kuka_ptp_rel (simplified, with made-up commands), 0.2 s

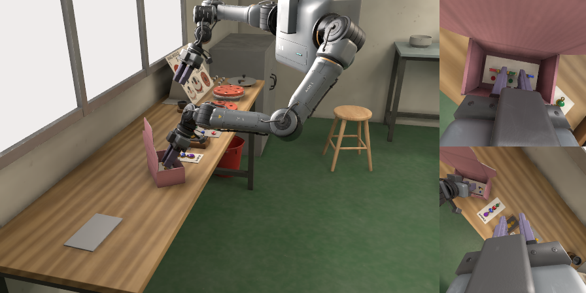R joints 90 67 -85 136 -74 -25 130, 458 -251 293, 55 10 -83, 38 -91 15, 28. L joints 36 9 -55 77 -23 -69 76, 594 -5 54, 55 -2 -84, -3 -100 0, 26. Torso joints 496. Base. Camera 916 1377 767, -33 -85 -42, -93 37 -1

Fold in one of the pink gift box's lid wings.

L: PTP_REL {A1 -0.81, A2 -0.55, A3 3.83, A4 3.08, A5 -2.77, A6 -3.42, A7 -0.73}
